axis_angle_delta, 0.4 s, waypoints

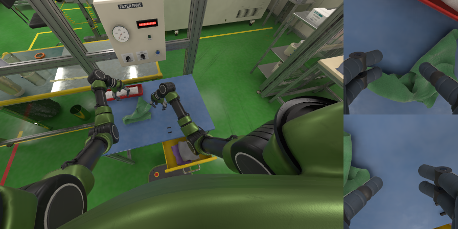R 568 -30 894, 0 -1 -100, -36 -93 0, 44, tips 0 -31 146, 12 30 147, -12 30 147. L 694 213 937, 0 0 -100, 30 -95 0, 45, tips 0 32 146, 12 -30 147, -12 -30 146. Base. Camera 98 -14 1654, 45 -11 -89, -23 -97 0

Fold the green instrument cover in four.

right position: -1.9 8.8 -1.8; rotation: 0.01 0.00 1.00 13.4; gripper: 4.5; thumb: 0.0 0.0 0.0; index: 0.0 0.0 0.0; middle: 0.0 0.0 0.0
left position: 2.8 -3.6 -0.5; rotation: 0.11 -0.08 0.99 2.6; gripper: 4.5; thumb: 0.0 0.0 0.0; index: 0.0 0.0 0.0; middle: 0.0 0.0 0.0
base: 0.0 0.0 0.0
